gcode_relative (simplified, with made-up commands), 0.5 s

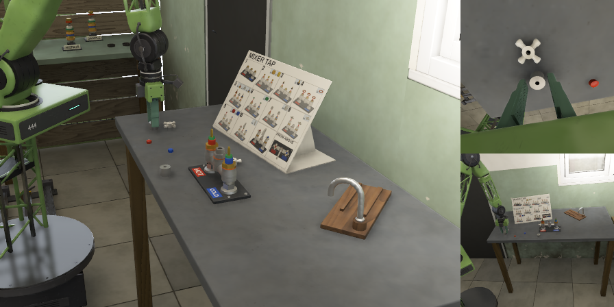R 557 53 16, 0 0 -100, 71 -70 0, 37. Base. Camera 1435 -1300 616, -38 83 -40, 91 42 0

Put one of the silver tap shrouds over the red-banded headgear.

G91 G1 X-0.2 Y0.0 Z-5.1
